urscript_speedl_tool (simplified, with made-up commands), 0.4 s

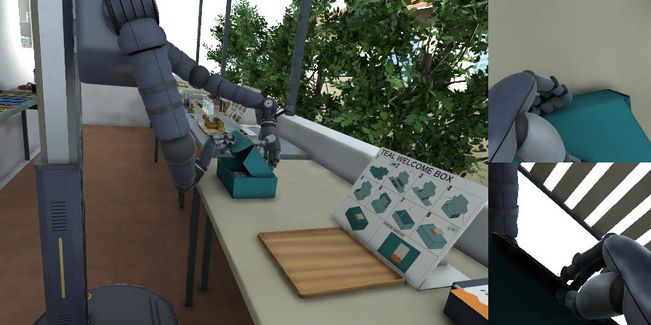R -11 265 1141, 93 -21 31, -23 -97 4, 0, tips 17 41 124, 24 55 126, 5 54 125, -12 50 121, -28 49 109. L 114 319 1165, -38 53 -76, -61 -76 -23, 80, tips 15 1 125, 21 -94 126, 4 -94 126, -12 -93 121, -26 -90 108. Base. Camera 1234, 3 28 96, 99 -11 0

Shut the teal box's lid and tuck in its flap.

right: speedl(in_tool([0.001, -0.001, 0.002, 0.00, 0.00, 0.00]), a=5)
right: rq_move(255)
right: set_thumb([-0.001, -0.003, 0.000])
right: set_index([0.000, 0.006, 0.003])
right: set_middle([0.001, -0.003, -0.003])
right: set_ring([0.000, 0.000, 0.000])
right: set_little([0.000, 0.000, 0.000])
left: speedl(in_tool([-0.002, 0.005, 0.003, -0.03, -0.01, -0.03]), a=5)
left: rq_move(43)
left: set_thumb([0.000, 0.000, 0.000])
left: set_index([0.000, 0.000, 0.000])
left: set_middle([0.000, 0.000, 0.000])
left: set_ring([0.000, -0.003, 0.001])
left: set_little([-0.001, 0.006, 0.002])
set_base([0.000, 0.000, 0.000])
